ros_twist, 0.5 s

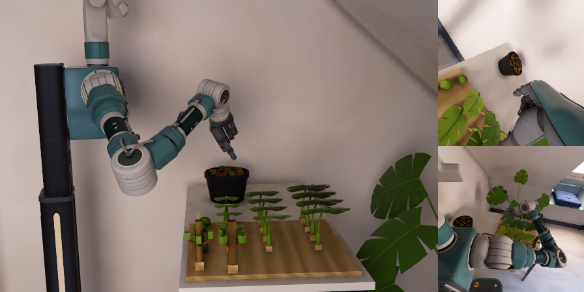R 416 -196 274, 40 0 -92, -1 100 0, 72, tips 15 -12 123, 15 106 124, 6 44 74, -10 40 66, -21 39 60. Base. Camera 60 -1755 594, 20 96 -19, 98 -21 -2

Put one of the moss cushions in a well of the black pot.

twist: {linear: {x: -0.001, y: 0.001, z: 0.001}, angular: {x: 0.00, y: 0.00, z: 0.00}}
gripper: {position: 0.072}
thumb: {thumb_x: 0.000, thumb_y: 0.000, thumb_z: 0.000}
index: {index_x: 0.000, index_y: 0.000, index_z: 0.000}
middle: {middle_x: 0.000, middle_y: 0.000, middle_z: 0.000}
ring: {ring_x: 0.000, ring_y: 0.000, ring_z: 0.000}
little: {little_x: 0.000, little_y: 0.000, little_z: 0.000}
cmd_vel: {linear: {x: -0.043, y: 0.133}, angular: {z: 0.311}}
